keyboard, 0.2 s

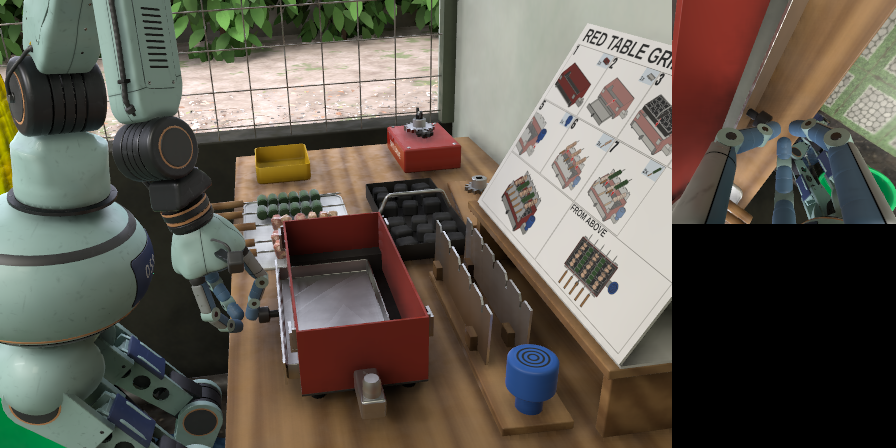R -152 466 729, 28 96 5, -95 29 -10, 12, tips 0 -13 146, 13 8 146, -12 7 147. Base. Camera 507, -2 42 91, 100 5 0

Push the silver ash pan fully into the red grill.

> d10 w2
